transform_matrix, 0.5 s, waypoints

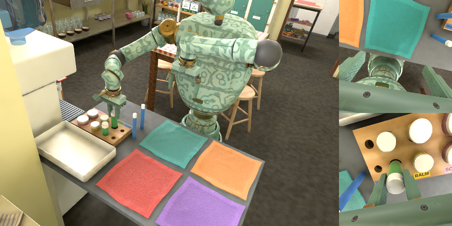R 490 -280 102, 0 1 -100, -2 -100 -1, 29. L 348 -14 277, 0 0 -100, 0 -100 0, 110. Base. Camera 1213 346 816, -74 -35 -58, -49 86 11
right matrix: 1.000 -0.021 0.001 0.490 -0.021 -1.000 0.006 -0.280 0.001 -0.006 -1.000 0.102; gripper: 0.029
left matrix: 1.000 0.000 -0.001 0.348 0.000 -1.000 0.000 -0.014 -0.001 0.000 -1.000 0.277; gripper: 0.110
base: 0.000 0.000 0.000

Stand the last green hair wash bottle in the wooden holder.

right matrix: 1.000 -0.020 0.003 0.488 -0.020 -1.000 0.006 -0.280 0.002 -0.006 -1.000 0.093; gripper: 0.024
left matrix: 1.000 0.000 0.000 0.348 0.000 -1.000 0.000 -0.014 0.000 0.000 -1.000 0.277
base: 0.000 0.000 -0.001
